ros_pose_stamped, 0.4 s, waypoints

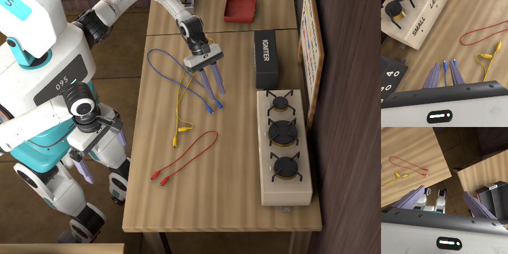R 422 -126 317, 0 0 -100, 0 -100 0, 128. L 431 388 63, 46 -20 -87, -40 -92 0, 32. Base. Camera 1108 -529 1430, -40 44 -80, 82 56 -10
right_pose: {position: {x: 0.4221, y: -0.1260, z: 0.3175}, orientation: {x: -1.000, y: 0.000, z: 0.000, w: 0.000}}
right_gripper: {position: 0.1280}
left_pose: {position: {x: 0.4308, y: 0.3880, z: 0.0626}, orientation: {x: 0.946, y: -0.195, z: 0.254, w: 0.054}}
left_gripper: {position: 0.0322}
base: {forward: 0.0000, left: 0.0000, turn_left: 0.000}

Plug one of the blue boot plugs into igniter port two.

right_pose: {position: {x: 0.4221, y: -0.1259, z: 0.3174}, orientation: {x: -1.000, y: 0.000, z: 0.000, w: 0.000}}
left_pose: {position: {x: 0.4304, y: 0.3887, z: 0.0167}, orientation: {x: 0.946, y: -0.200, z: 0.251, w: 0.052}}
base: {forward: -0.0002, left: 0.0000, turn_left: 0.000}
